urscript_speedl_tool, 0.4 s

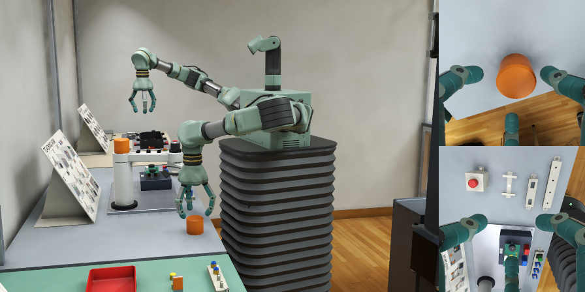R -351 224 2155, 0 100 0, 97 0 -25, 62, tips 0 -39 146, 33 19 146, -34 19 146. L -84 461 1394, 0 100 0, -32 0 95, 72, tips 0 44 147, 38 -22 147, -38 -22 147. Base. Camera 522, 0 18 98, 100 1 0

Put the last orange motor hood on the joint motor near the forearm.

speedl(in_tool([0.000, 0.000, 0.000, 0.00, 0.00, 0.00]), a=5) # right
rq_move(145) # right
set_thumb([0.000, 0.000, 0.000]) # right
set_index([0.000, 0.000, 0.000]) # right
set_middle([0.000, 0.000, 0.000]) # right
speedl(in_tool([-0.008, 0.009, 0.065, 0.00, 0.00, 0.00]), a=5) # left
rq_move(153) # left
set_thumb([0.000, -0.009, 0.000]) # left
set_index([-0.008, 0.006, -0.001]) # left
set_middle([0.008, 0.006, -0.001]) # left
set_base([0.000, 0.000, 0.000])
